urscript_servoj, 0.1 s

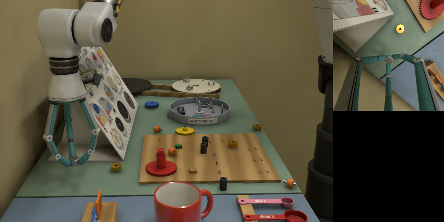R joints 98 28 -121 77 103 -65 -32, 684 -208 55, 1 0 -100, 23 97 0, 20, tips 0 -15 199, 15 9 199, -14 8 199. Torso joints 410. Base. Camera 921 568 459, -50 -79 -35, -85 53 -1
servoj([1.7180, 0.4940, -2.1097, 1.3441, 1.8015, -1.1366, -0.5661])
rq_move(226)
set_thumb([0.000, -0.015, 0.199])
set_index([0.015, 0.009, 0.199])
set_middle([-0.014, 0.008, 0.199])
set_torso([0.410])
set_base([0.000, 0.000, 0.0000])

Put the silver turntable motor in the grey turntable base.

servoj([1.7525, 0.5158, -2.1135, 1.4519, 1.7832, -1.1384, -0.4849])
rq_move(248)
set_thumb([0.000, -0.006, 0.196])
set_index([0.001, 0.001, 0.194])
set_middle([-0.001, 0.001, 0.194])
